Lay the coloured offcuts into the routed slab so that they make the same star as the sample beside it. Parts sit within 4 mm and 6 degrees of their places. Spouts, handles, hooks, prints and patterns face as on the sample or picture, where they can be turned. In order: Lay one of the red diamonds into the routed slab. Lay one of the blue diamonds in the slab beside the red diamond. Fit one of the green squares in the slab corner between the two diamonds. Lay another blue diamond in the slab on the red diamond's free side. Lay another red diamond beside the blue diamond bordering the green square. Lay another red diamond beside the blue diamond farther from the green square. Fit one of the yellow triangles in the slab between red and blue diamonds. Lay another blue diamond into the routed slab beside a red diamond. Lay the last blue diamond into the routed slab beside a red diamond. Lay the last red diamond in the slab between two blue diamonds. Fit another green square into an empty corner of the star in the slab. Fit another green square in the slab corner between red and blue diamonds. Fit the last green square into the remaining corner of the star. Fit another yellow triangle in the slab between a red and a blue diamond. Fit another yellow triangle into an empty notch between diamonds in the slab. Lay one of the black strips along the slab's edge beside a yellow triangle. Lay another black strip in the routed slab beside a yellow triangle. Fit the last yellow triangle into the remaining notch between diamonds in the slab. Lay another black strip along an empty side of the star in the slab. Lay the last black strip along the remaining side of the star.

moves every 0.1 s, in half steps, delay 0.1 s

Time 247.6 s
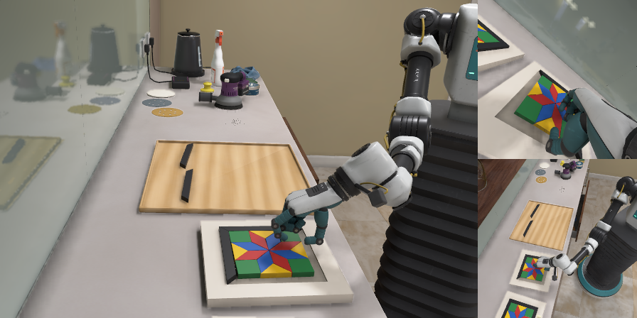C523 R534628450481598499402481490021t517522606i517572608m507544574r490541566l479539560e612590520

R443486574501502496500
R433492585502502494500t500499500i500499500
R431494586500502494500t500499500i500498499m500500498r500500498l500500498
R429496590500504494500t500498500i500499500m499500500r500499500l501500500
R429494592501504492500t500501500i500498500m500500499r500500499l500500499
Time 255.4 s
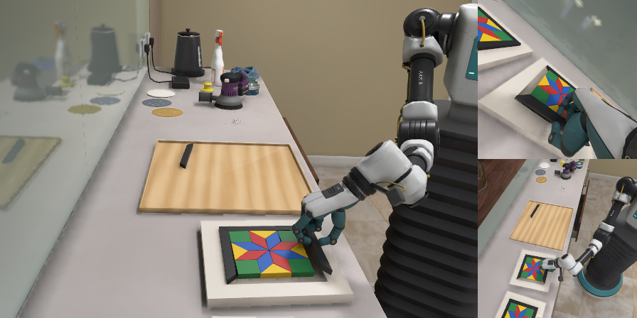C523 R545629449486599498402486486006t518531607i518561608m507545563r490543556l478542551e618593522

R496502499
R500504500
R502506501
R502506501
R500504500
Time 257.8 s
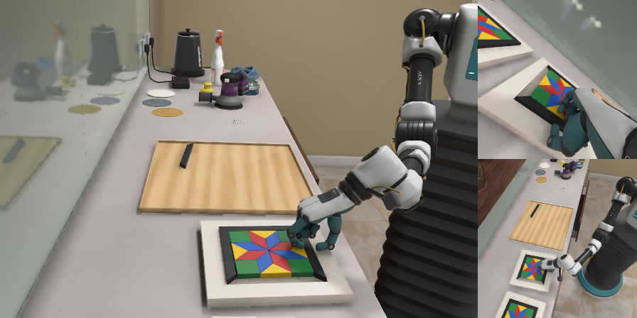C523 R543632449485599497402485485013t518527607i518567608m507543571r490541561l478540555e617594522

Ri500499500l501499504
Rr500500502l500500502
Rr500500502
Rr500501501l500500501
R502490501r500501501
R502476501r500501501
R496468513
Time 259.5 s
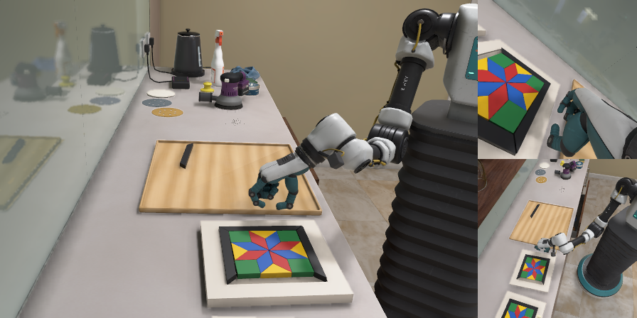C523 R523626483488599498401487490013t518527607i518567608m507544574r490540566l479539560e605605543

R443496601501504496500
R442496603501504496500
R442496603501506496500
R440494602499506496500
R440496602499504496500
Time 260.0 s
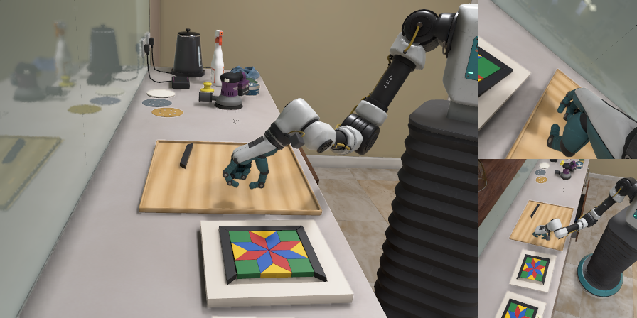C523 R506626510492600499401491494013t518527607i518567608m507544574r490540566l479539560e587604570

R440496602501504496500
R442496603501504496500
R442496603501504496500
R443496601501504496500
R441496600501504496500
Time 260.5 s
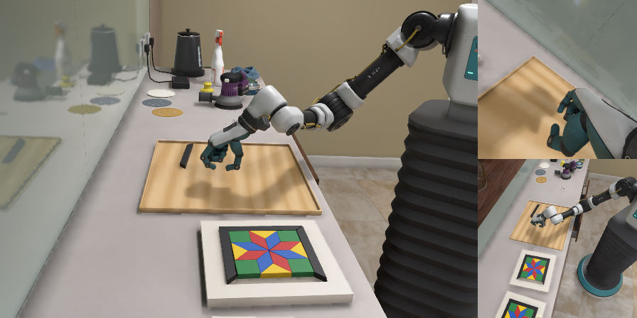C523 R491626535495600500400495497013t518527607i518567608m507544574r490540566l479539560e574593595

R440496602499504496500
R440496602499504496500
R440498602499504496500
R445502595501504496500
R450510585501504498500
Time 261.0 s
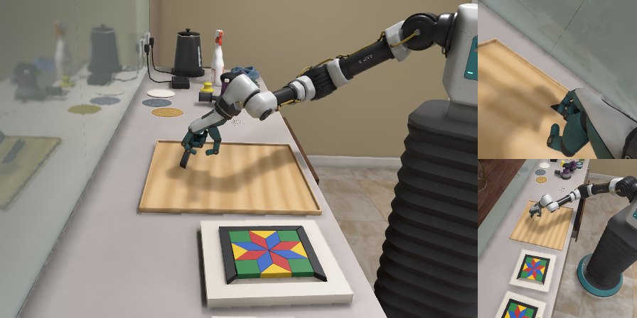C523 R478627557499600499400499500013t518527607i518567608m507544574r490540566l479539560e567578609

R459518573
R468520557
R480518542502502501500
R487516527
R495510515
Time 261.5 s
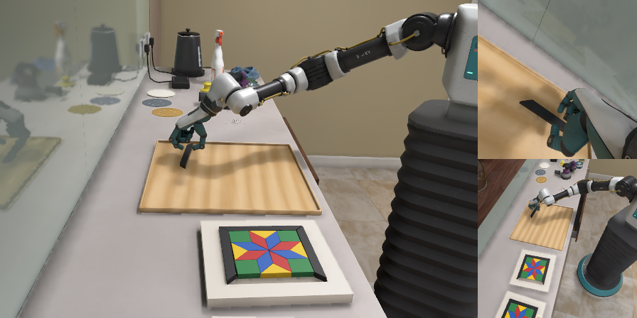C523 R467631575500600500400500502013t518527607i518567608m507544574r490540566l479539560e565574611

R500504506
hold
hold
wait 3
R503494497
hold
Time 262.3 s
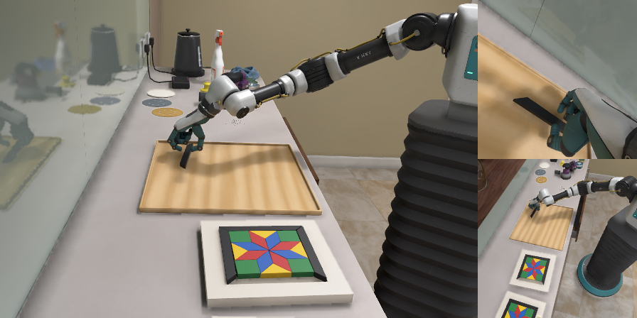C523 R467633576500600500400500502013t518527607i518567608m507544574r490540566l479539560e565575610

hold
hold
R504504499500502500500
R504512499
R504516499
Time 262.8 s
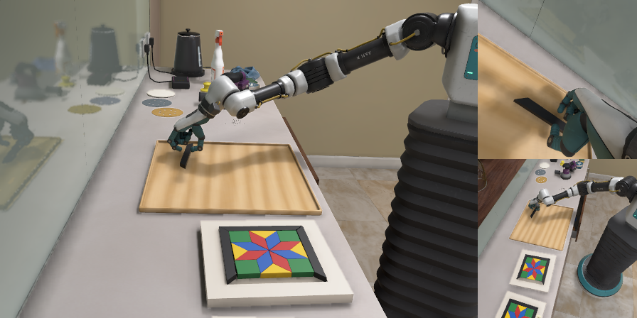C523 R467634576500600500400500503013t518527607i518567608m507544574r490540566l479539560e565576609

R503514499
R502508501
R504504501
hold
hold
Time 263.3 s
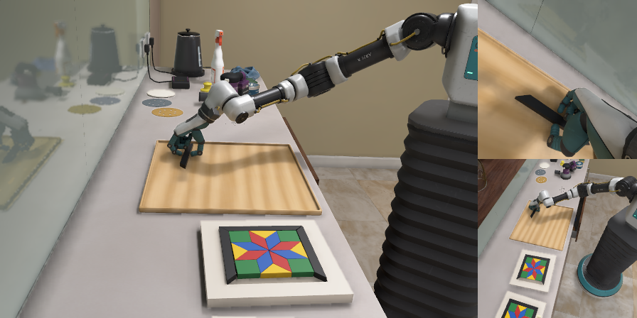C523 R467637576500600500400500503013t518527607i518567608m507544574r490540566l479539560e566578608

hold
Rt500505500i500494500
hold
Ri500494500
Rt500501500
Rt500499498i501497498l500500499
Rt500502498i501496497m500500497r500500497l500500498
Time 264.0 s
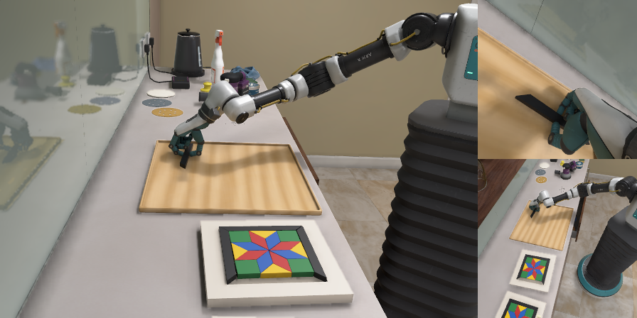C523 R467637576500600500400500503007t517531607i518562609m507544574r490540566l479539560e566578608

Rt500505497i501494496l501500497
R503496499i501495498m500500497
Rt501506498i501493498m500500497r500500497l501501497
Rm500500497
Ri501493497m500500497r500500497l500500498
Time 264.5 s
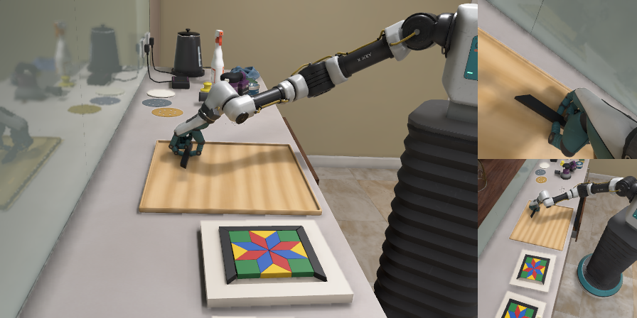C523 R467637576500600500400500503006t518531606i518561608m507544570r490540562l479540556e566578608

Rm500500497r500500497l500500498
hold
R503494499m500500497r500501497l500501498
R502484501
R503470499
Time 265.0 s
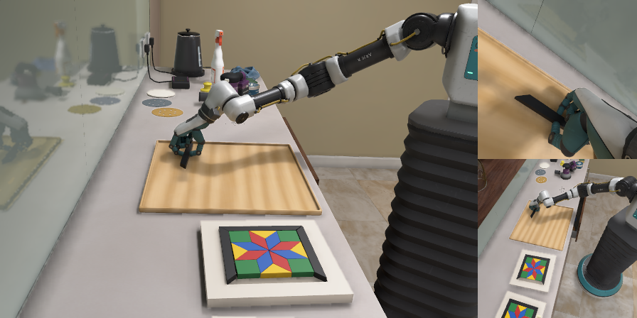C523 R467637576500600500400500503006t518531606i518561608m507544566r491540558l479540553e566578608

R507456492499502502500m500501498r499501499l500501499
R515446482499504502500
R530444462500510500500
R541450440500516500500t500505497r500501499l500501499
R554462421499520502500
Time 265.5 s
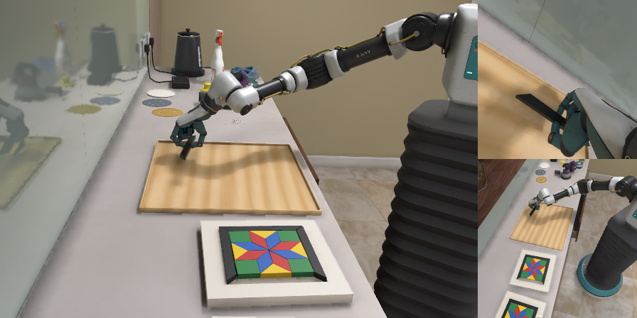C523 R470626571500600500400500508007t518531607i518561608m507545563r490542557l478541552e565572612

R559474412501522503500
R562486405501524504500
R562494403501524504500
R565496402501524504500
R567496402503524505500
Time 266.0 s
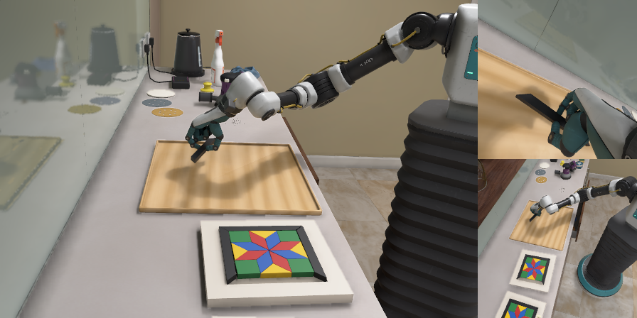C523 R482623552497600500403497525006t518532606i518561608m507545563r490542556l478542551e569586599

R565496402503524505500
R564498403503524505500
R564496403503524505500
R564498405503524505500
R564496405503524505500
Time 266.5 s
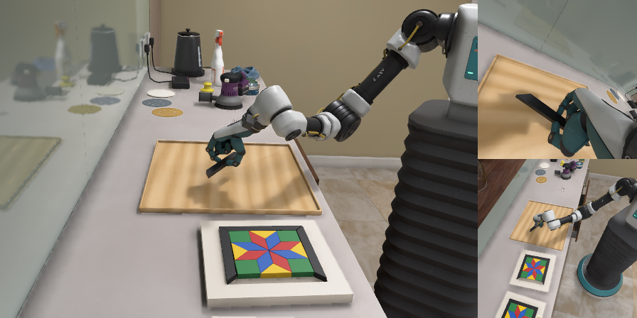C523 R498623528493600503410492544006t518532606i518561608m507545563r490542556l478542551e581600568

R564496405503524505500
R564496405503524503500
R562496409503524503500
R558496416503522503500
R553496425503520503500
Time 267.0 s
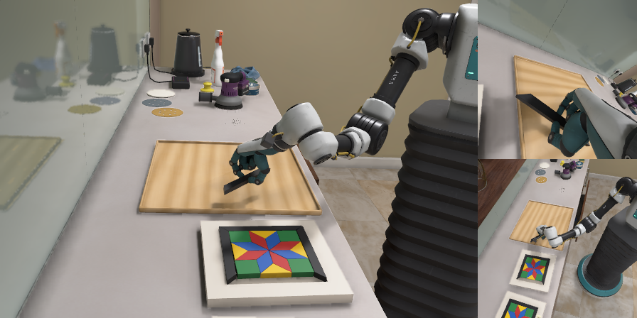C523 R514622503490599507423488562006t518532606i518561608m507545563r490542556l478542551e594596537

R544496439501516503500
R535496453500512500500
R524496468498508499500
R516496478498506499500
R510496489
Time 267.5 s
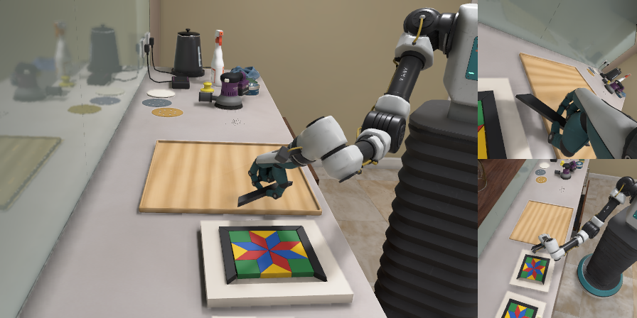C523 R522622490490599509430486570006t518532606i518561608m507545563r490542556l478542551e598591527

hold
hold
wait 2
R501498503
hold
hold
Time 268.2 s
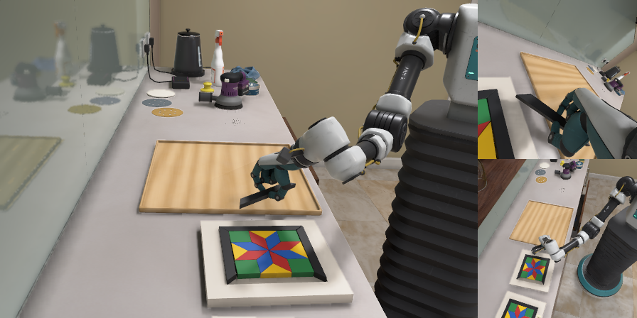C523 R523623490491599509431487571006t518532606i518561608m507545563r490542556l478542551e598590527

hold
hold
B502503498
B505507495
R504496499 B509513492
Rt499505498r500501500 B512519489
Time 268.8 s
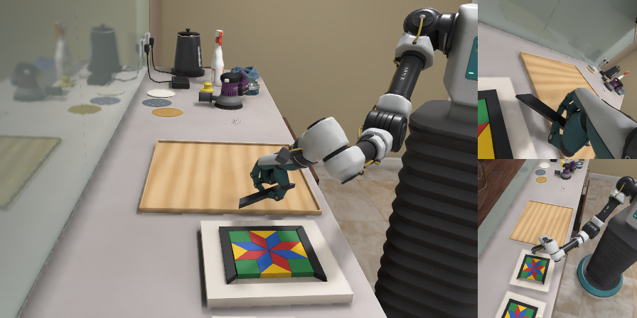C523 R522623490491599509431487572006t518532606i518561608m507545563r490542556l478542551e598590526

B516524485
B520529482
B523534479
B526539476
B529542473
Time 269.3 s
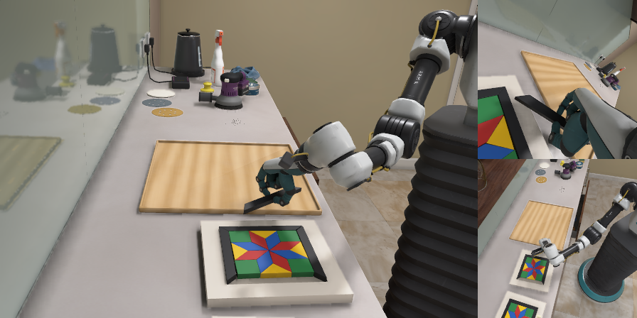C523 R526623482491599510436487576006t518532607i518561608m507545563r490543556l478542551e604590511

B532546471
R503496499502500501500 B534550469
B536552467
B539555465
B541557464
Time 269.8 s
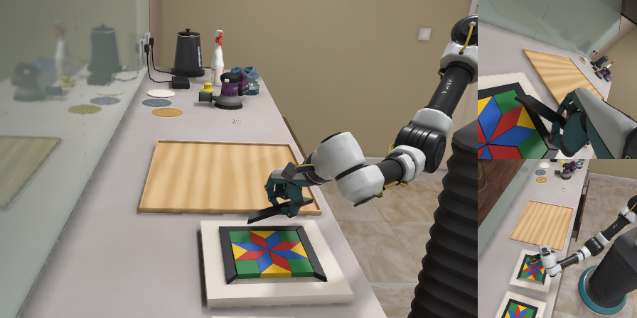C523 R530622469492599511445486583006t518532607i518561608m507545563r490543556l478542551e611590489

B541558463
B542560462
B542560462
R502496501 B543561461
B542560462
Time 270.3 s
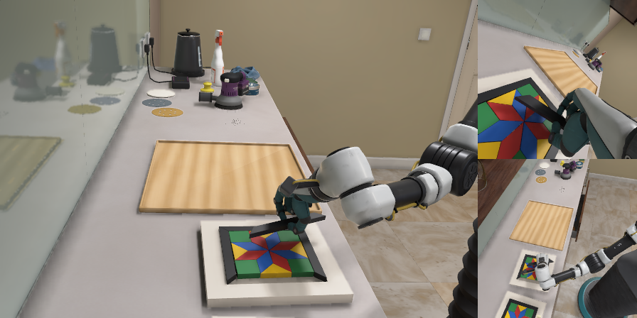C523 R532623455494599512456486589006t518532607i518561608m507545563r490543556l478542551e615590466

B543561462
B542559463
B539556464
B538555465
B537553466
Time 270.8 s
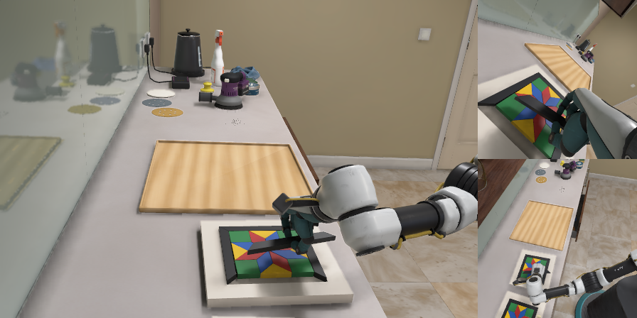C523 R532623437496599513470486594006t518532607i518561608m507545563r490543556l478542551e616590434

B534549469
B532546471
B529542473
B526538476
B523534479
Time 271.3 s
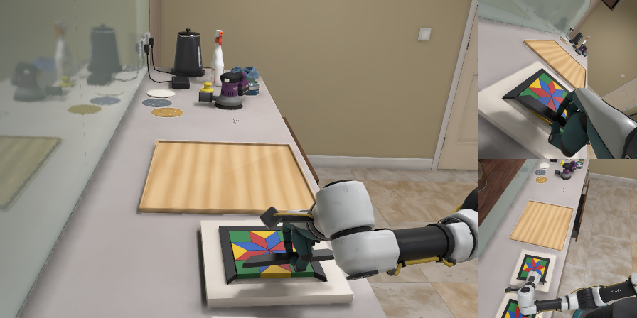C523 R531623425497599514480486597006t518532607i518561608m507545563r490543556l478542551e614590416

B520529482
B516524485
B512519488
B509514491
B506508495
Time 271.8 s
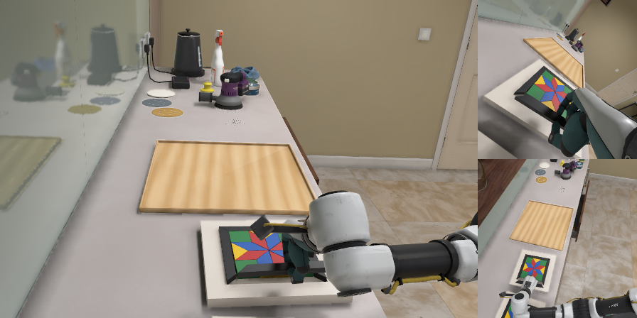C523 R530623418498599514486486598006t518532607i518561608m507545563r490543556l478542551e612591404

hold
hold
hold
hold
hold
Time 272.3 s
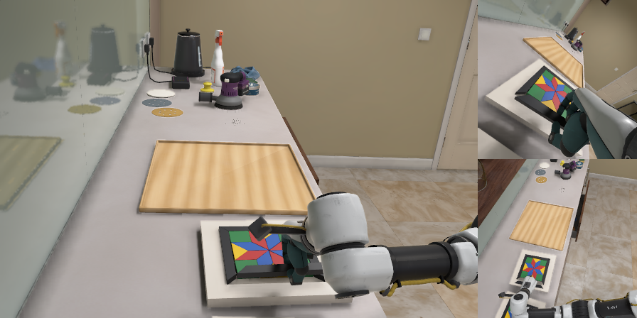C523 R529623418498599513487486598006t518532607i518561608m507545563r490543556l478542551e612590402

hold
hold
hold
hold
R497500508
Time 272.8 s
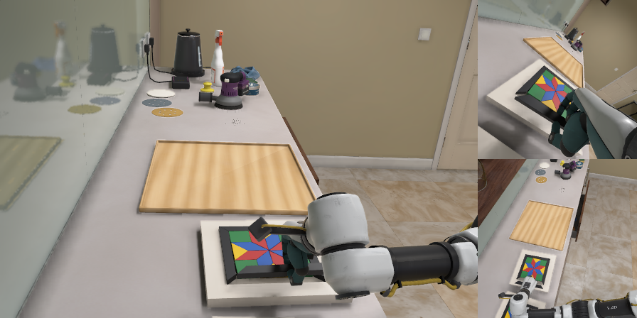C523 R529623417498599514487486598006t518532607i518561608m507545563r490543556l478542551e612590402

R492506512499502502500
R489518515
R490526511
R496526507
R499516504500502500500
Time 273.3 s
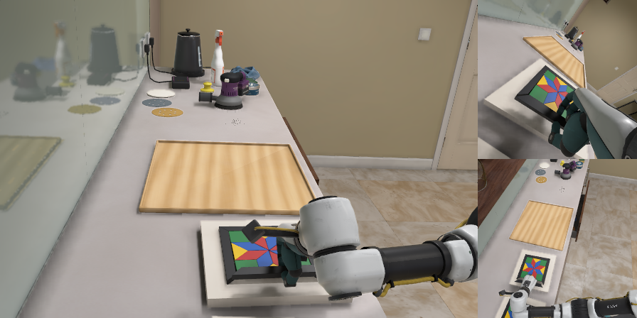C523 R527627420498599513488486598006t518532607i518561608m507545563r490543556l478542551e610589403

R502506501
hold
R503496499
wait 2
R502496507
R499498515502498501500
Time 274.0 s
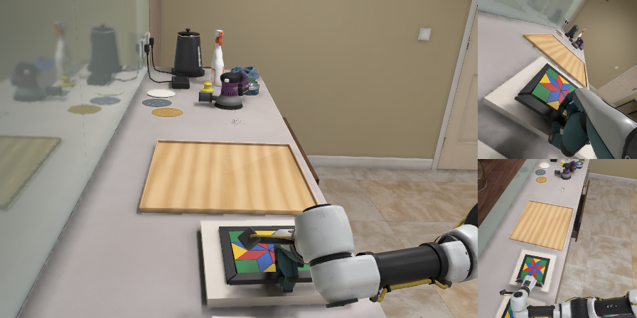C523 R526629421498599513489487598006t518532607i518561608m507545563r490543556l478542551e610589404

R499498521503498503500
R500498519
R500500513503500503500
R500504506i501492496
R502506501
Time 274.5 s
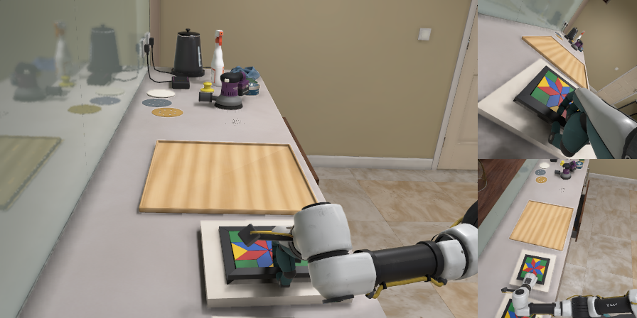C523 R526630425496599515488484598006t518532607i518561608m507545563r490543556l478542551e610590406

R503506499
R504502499
R504500501
R503496503
hold
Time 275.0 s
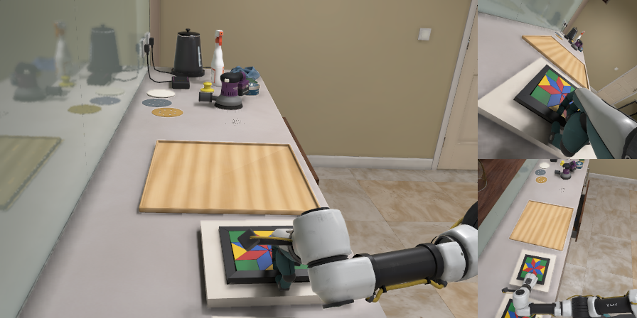C523 R526632425496599516488484598006t518532607i518561608m507545563r490543556l478542551e610590406

hold
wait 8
Rt500503499i501494497
Rt500501500i500498499
Rt500499500i500501500
Rt500497500i500503500
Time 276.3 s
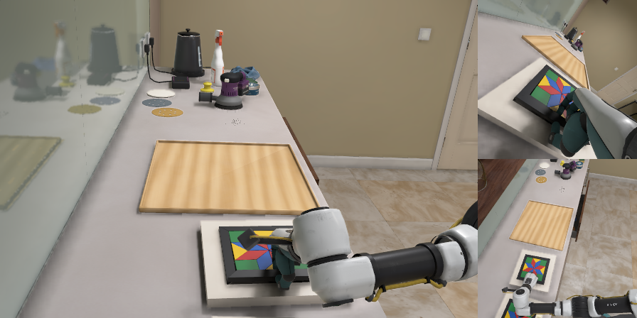C523 R526632425496599516488484598007t518531607i518561609m507545563r490543556l478542551e610590406

Rt500495501i500505500
Rt500497500i500505500m500500501r500499501l500499501
Rt500499499m500499505r500498503l501498503
Ri500501499m500498507r500497505l501497504
Rm500498508r500498506l500499504
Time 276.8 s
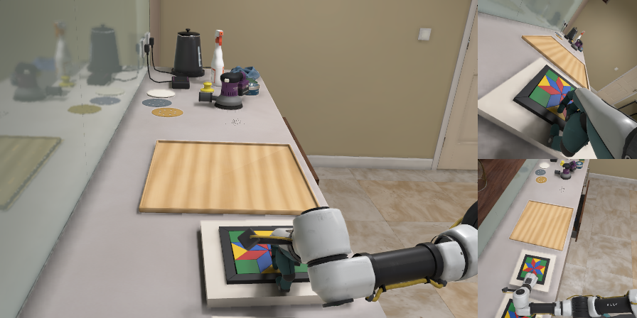C523 R526632425496599516488484598013t518527607i518567608m507544567r490541559l479540554e610590406

Rm500500506l500499503
Rr500500504
Rm500501502l500500502
Rr500500502
Rr500500502l501500502
R504490499l501500502
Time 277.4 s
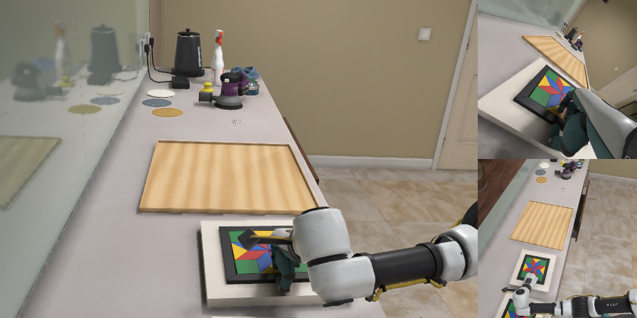C523 R526632425496599516488484598013t518527606i518567608m507544574r490540565l478540557e610590406

R504478499
R503460499t498489501i498512500l500500501
R503444497t497484510i497521514
R505426491500498500500t498477517i497531518
R508414482t499470514i499528512
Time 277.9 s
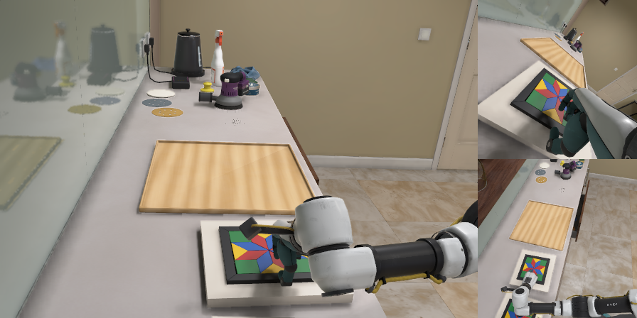C523 R526626425496599516488484598027t516519609i516577612m507544574r490540566l479539559e610590406

R513406467496496499500t501476507
R520406448491494497500t500486501
R525426432487492496500t500495499
R528456423483490494500
R528482425483490494500
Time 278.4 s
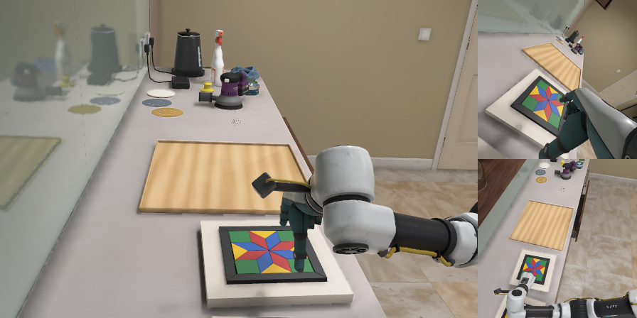C523 R529606416497599510484489598071t515489623i515605624m507544574r490540566l479539559e609587401

R524494436485492495500
R519496451491494497500
R514496465
R510498478498498499500
R506498489
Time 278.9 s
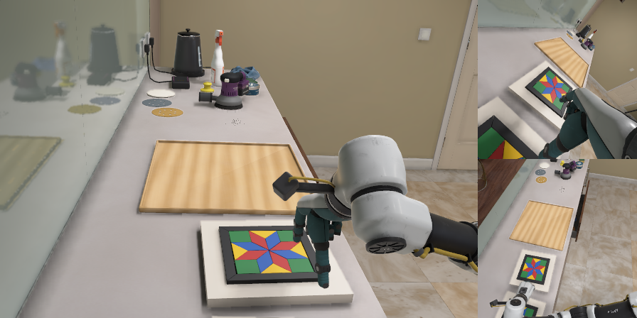C523 R534604401500600500478500597072t515487623i515605624m507544574r490540566l479539559e612586393

hold
hold
hold
hold
hold
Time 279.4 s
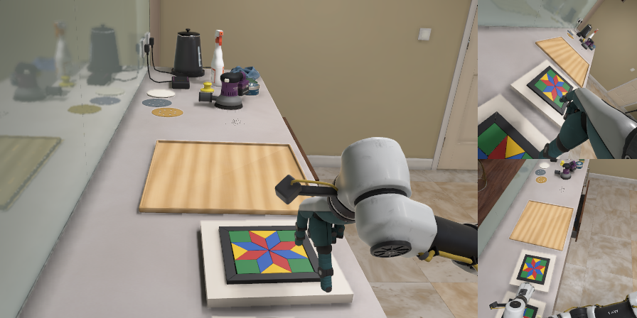C523 R534604400500600500477500597072t515487623i515605624m507544574r490540566l479539559e612586393

hold
hold
hold
hold
hold
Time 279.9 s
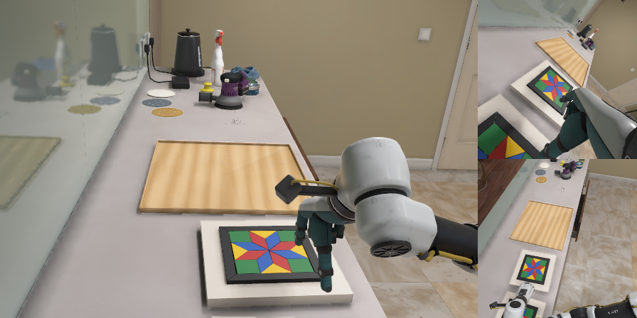C523 R534604400500600500477500597072t515487623i515605624m507544574r490540566l479539559e612586393

done
